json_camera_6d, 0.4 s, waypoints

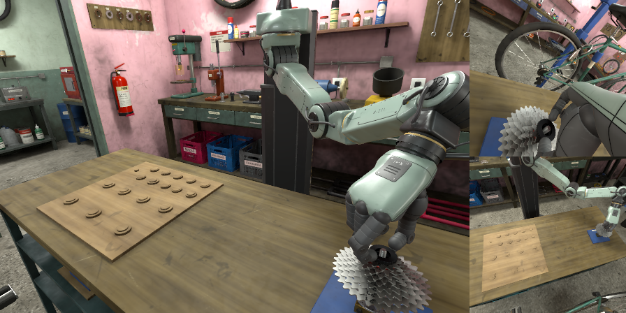R 234 157 409, 4 93 36, -92 18 -35, 20, tips 22 29 129, 23 83 130, 8 54 76, -13 52 67. Base. Camera 450, -5 -93 -37
{"arm": {"position": [0.234, 0.157, 0.409], "rotation": [0.392, 0.322, -0.862, -0.919, 0.176, -0.353], "gripper": 0.020, "thumb": [0.022, 0.029, 0.129], "index": [0.023, 0.083, 0.130], "middle": [0.008, 0.054, 0.076], "ring": [-0.013, 0.052, 0.067]}, "base": [0.000, 0.000, 0.000]}

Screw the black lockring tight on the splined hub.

{"arm": {"position": [0.233, 0.158, 0.409], "rotation": [0.823, 0.175, -0.540, -0.567, 0.317, -0.761], "gripper": 0.026, "thumb": [0.021, 0.025, 0.129], "index": [0.022, 0.087, 0.130], "middle": [0.008, 0.053, 0.081], "ring": [-0.013, 0.050, 0.071]}, "base": [0.000, 0.000, 0.000]}
